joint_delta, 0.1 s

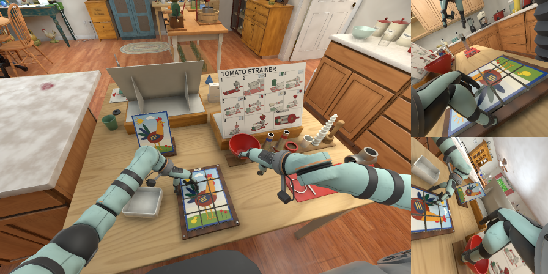R joints 5 77 -23 143 42 -53 49, 371 -238 192, 34 0 -94, 77 57 28, 47, tips 13 -1 104, 13 80 105, 5 37 62. L joints 41 8 -32 62 104 -97 -24, 407 -29 31, -38 -11 -92, 0 99 -12, 46, tips 13 1 104, 13 -77 106, 5 -37 61. Torso joints 314. Base. Camera 103 -21 644, 67 -17 -72, -23 -97 1

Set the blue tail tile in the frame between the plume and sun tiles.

R500500500500500500500499t500500500i500500500m500500499 L501503500507503497507498t500497501i500500500m500500500 B500500500
